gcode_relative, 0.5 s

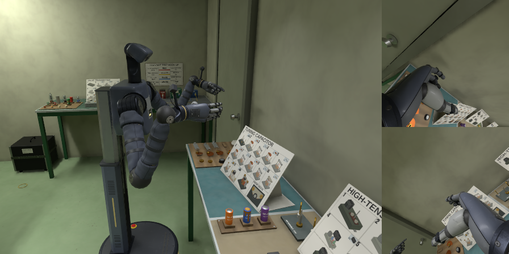R 424 -315 455, 32 95 -4, 95 -32 -1, 96, tips 15 -12 123, 21 106 124, 4 106 125, -13 107 122, -28 104 102. L 541 349 408, 38 -92 -7, -85 -38 37, 55, tips 15 3 125, 15 -90 124, 6 -44 74, -10 -40 67, -21 -39 60. Base. Camera 362 -1393 711, -1 95 -32, 100 1 0

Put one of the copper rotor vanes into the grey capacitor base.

T2 G91 G1 X-2.9 Y-24.2 Z-19.8 A18.6 B-4.3 C0.7 S26.2
T2 M100 (thumb) 0.9 -17.1 -17.3
T2 M100 (index) 1.8 17.8 -13.4
